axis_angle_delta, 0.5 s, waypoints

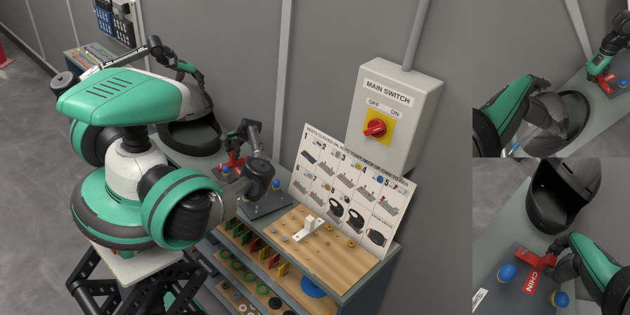R 538 201 68, 1 0 -100, 20 98 1, 22, tips 15 29 124, 24 65 125, 6 65 125, -10 43 56, -22 42 51. L 464 379 311, -1 1 -100, -99 16 1, 96, tips 15 12 123, 21 -106 124, 4 -106 125, -13 -107 122, -28 -104 102. Base. Camera -300 -809 1095, 50 60 -62, 76 -65 0

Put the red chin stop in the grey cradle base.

right position: 0.0 0.0 0.0; rotation: -0.75 0.05 -0.66 0.1; gripper: 3.3; thumb: 0.0 -0.6 0.0; index: 0.0 0.6 0.0; middle: 0.1 0.6 0.0; ring: 0.1 -0.1 0.1; little: 0.1 -0.1 0.1
left position: 0.0 0.0 0.0
